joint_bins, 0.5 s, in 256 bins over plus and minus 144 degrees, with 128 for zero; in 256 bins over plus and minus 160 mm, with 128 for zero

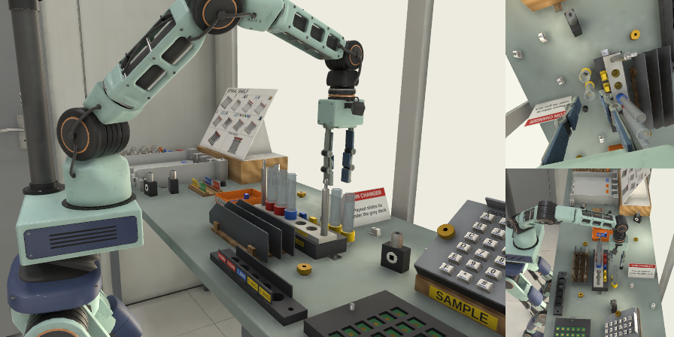R joints 47 44 56 84 -37 72 -81, 567 -117 161, 0 0 -100, -100 -7 0, 44. Torso joints 355. Base. Camera -27 -887 383, 42 88 -21, 90 -43 0

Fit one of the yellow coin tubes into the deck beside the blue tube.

128 129 127 130 127 125 129 81 128 128 128 128
